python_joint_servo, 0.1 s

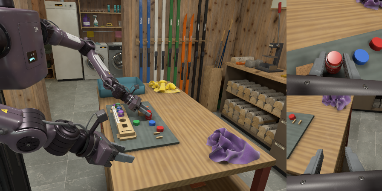R joints 7 94 -46 120 2 -3 -106, 484 -292 1034, 71 42 -57, 50 -86 -1, 45. L joints 60 55 -107 92 13 -28 -94, 604 234 914, 81 -15 -56, -19 -98 0, 35. Torso joints 857. Base. Camera 505 -786 1414, 6 93 -36, 100 -6 1
right.servo_j([0.115, 1.646, -0.800, 2.103, 0.030, -0.050, -1.847])
right.gripper.move(0.045)
left.servo_j([1.041, 0.960, -1.875, 1.606, 0.231, -0.489, -1.644])
left.gripper.move(0.035)
torso.move(0.857)
base.move(0.000, 0.000, 0.000)

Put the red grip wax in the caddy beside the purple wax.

left.servo_j([1.047, 0.968, -1.872, 1.617, 0.223, -0.492, -1.643])
left.gripper.move(0.000)
